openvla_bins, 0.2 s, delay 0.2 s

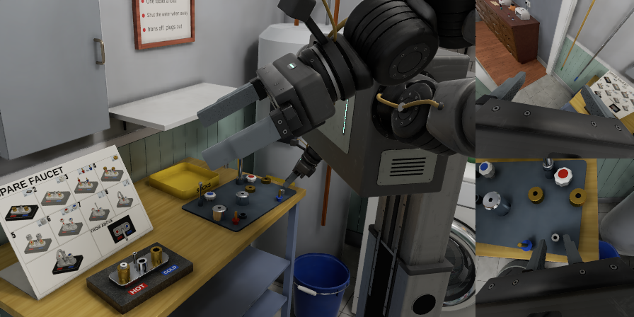R 191 90 1666, -57 68 47, 33 -34 88, 34. L -27 -27 469, -88 46 9, -12 -41 91, 110. Base. Camera 758, 2 -93 -37

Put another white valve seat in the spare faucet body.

124 136 133 128 128 127 78 128 128 128 128 128 128 255 128 128 128
